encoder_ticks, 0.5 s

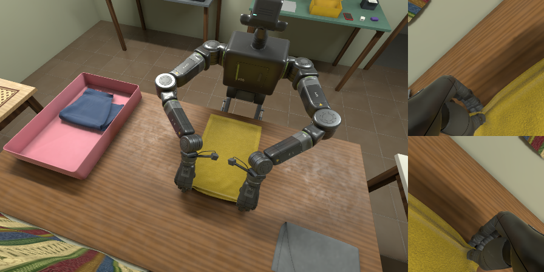R joints 96 26 -96 71 62 -57 53, 685 -128 20, -2 0 -100, 100 6 -2, 0, tips 15 38 125, 21 54 127, 3 52 126, -13 47 122, -28 49 110. L joints 99 22 -101 70 64 -55 57, 686 104 20, -2 0 -100, -100 5 2, 0, tips 17 -38 124, 21 -54 126, 7 -52 126, -13 -47 121, -28 -49 109. Torso joints 186. Base. Camera 972 16 870, -55 -16 -82, -31 95 2
3144,2342,950,2860,2749,1400,2648,0,15,38,125,21,54,127,3,52,126,-13,47,122,-28,49,110,3174,2304,894,2846,2773,1417,2694,0,17,-38,124,21,-54,126,7,-52,126,-13,-47,121,-28,-49,109,186,0,0,2048

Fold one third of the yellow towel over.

3177,2411,934,3025,2607,1396,2796,0,22,86,95,18,25,112,5,38,118,-13,47,122,-28,50,110,3208,2370,887,3012,2621,1400,2845,0,22,-79,99,19,-27,112,5,-37,117,-13,-47,122,-28,-50,109,186,0,0,2048
